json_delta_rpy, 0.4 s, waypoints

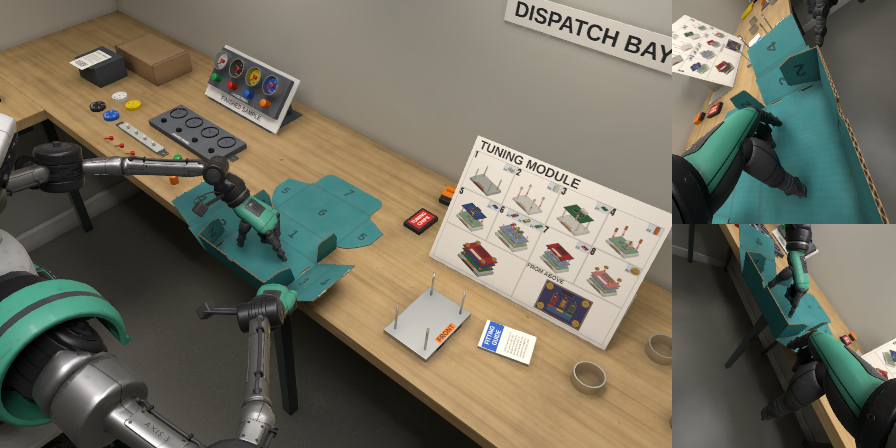R 401 -202 928, 8 6 -99, 78 62 10, 72, tips 15 -12 123, 15 107 123, 6 44 74, -10 40 66, -22 39 59. L 548 -8 893, 0 0 -100, -32 95 -1, 71, tips 15 13 123, 15 -103 125, 6 -43 74, -10 -41 66, -22 -39 60. Base. Camera -51 -802 1886, 54 50 -68, 68 -74 0

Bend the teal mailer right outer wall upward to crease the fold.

{"right": {"position": {"x": 7.1, "y": 60.9, "z": 7.0}, "rotation": {"roll": -1.0, "pitch": 1.8, "yaw": 2.0}, "grip": 0.73, "thumb": {"thumb_x": 0.0, "thumb_y": -0.3, "thumb_z": 0.7}, "index": {"index_x": 0.0, "index_y": -1.0, "index_z": 0.0}, "middle": {"middle_x": -0.2, "middle_y": 0.0, "middle_z": -0.5}, "little": {"little_x": 0.4, "little_y": 0.1, "little_z": 0.6}}, "left": {"position": {"x": -1.0, "y": 3.4, "z": -11.0}, "rotation": {"roll": 1.4, "pitch": 0.8, "yaw": 0.1}, "grip": 0.58, "thumb": {"thumb_x": 1.9, "thumb_y": -6.0, "thumb_z": 2.0}, "index": {"index_x": 1.1, "index_y": 11.6, "index_z": 2.6}, "middle": {"middle_x": 0.0, "middle_y": 0.0, "middle_z": 0.1}, "little": {"little_x": 0.5, "little_y": 0.3, "little_z": -0.7}}, "base": {"forward": -0.1, "left": 0.0, "turn_left": 0.0}}
